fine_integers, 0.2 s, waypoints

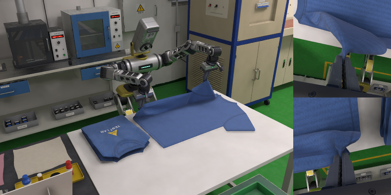R 475 -239 92, -37 0 -93, -1 -100 0, 3. L 515 227 183, -36 0 -93, 0 -100 1, 4. Base. Camera 1801 -905 854, -80 43 -43, 49 87 -3
47523,-23929,9194,-30835,115,5998,312,51492,22704,18338,30849,-43,-5674,355,0,0,0

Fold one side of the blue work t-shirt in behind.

47367,-23954,9291,-30866,44,5820,154,51150,22718,18512,30874,-33,-5502,322,-4,-1,-2
